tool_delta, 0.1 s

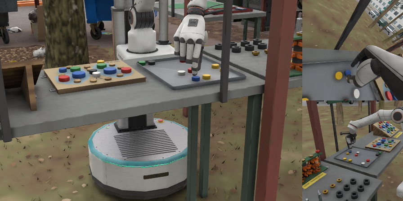R 161 431 1484, 0 100 0, -28 0 -96, 21, tips 21 37 176, 21 97 178, 9 62 105, -14 57 94, -30 56 85. Camera 483, -1 35 94, 100 1 0

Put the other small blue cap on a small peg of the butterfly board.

R500498509500500500501t500500500i500499500m500501500r500500500l501500500
